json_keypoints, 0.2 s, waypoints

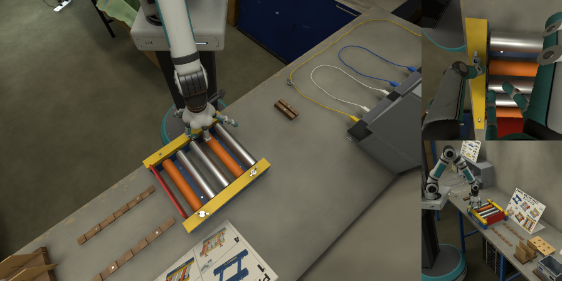R 426 155 111, 0 0 -100, 99 -14 0, 46, tips 0 -33 148, 113 -36 129, 18 24 147, -17 24 147, -112 -36 129. Camera 759 255 721, -43 -10 -90, -9 99 -7
{"arm": {"points": [425.9, 154.6, 230.7, 393.3, 159.6, 110.7, 458.6, 150.2, 110.7], "thumb": [0.0, -33.2, 147.5], "index": [112.9, -36.4, 128.9], "middle": [17.6, 24.3, 146.9], "ring": [-17.4, 24.1, 146.6], "little": [-112.4, -36.2, 129.1]}}

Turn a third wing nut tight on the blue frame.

{"arm": {"points": [409.2, 139.7, 230.4, 377.9, 144.1, 110.3, 441.1, 135.3, 110.5], "thumb": [0.0, -29.4, 146.1], "index": [112.6, -36.3, 129.1], "middle": [17.6, 24.4, 146.8], "ring": [-17.5, 24.2, 146.6], "little": [-112.5, -36.2, 129.0]}}
